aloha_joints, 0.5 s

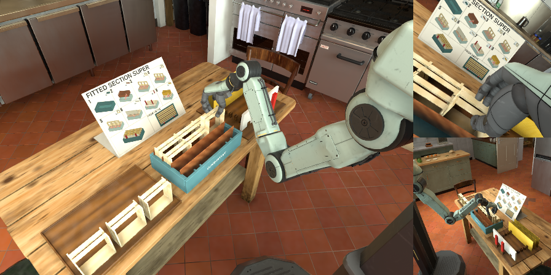R joints -4 23 106 18 -95 -20, 657 118 176, 0 3 -100, 85 52 2, 28, tips 20 32 148, 31 79 150, 8 79 150, -13 51 69. Torso joints 617. Base. Camera -170 447 871, 68 -25 -69, -32 -95 2
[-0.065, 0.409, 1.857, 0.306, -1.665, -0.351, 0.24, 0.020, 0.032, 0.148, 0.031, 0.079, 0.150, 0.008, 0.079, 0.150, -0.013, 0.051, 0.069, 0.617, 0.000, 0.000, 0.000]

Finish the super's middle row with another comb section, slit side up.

[-0.070, 0.365, 1.827, 0.296, -1.582, -0.369, 0.12, 0.020, 0.038, 0.148, 0.030, 0.076, 0.149, 0.008, 0.075, 0.149, -0.013, 0.050, 0.070, 0.617, 0.000, 0.000, 0.000]
